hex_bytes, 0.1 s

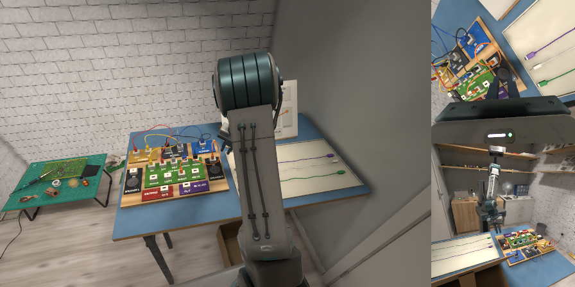R 43 600 610, -26 95 17, 90 30 -32, 17. Base. Head -16 43. Camera 1550, 0 68 73, 100 0 0

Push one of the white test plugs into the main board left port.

80A84D7EE80777D8BAD8A800800800800800
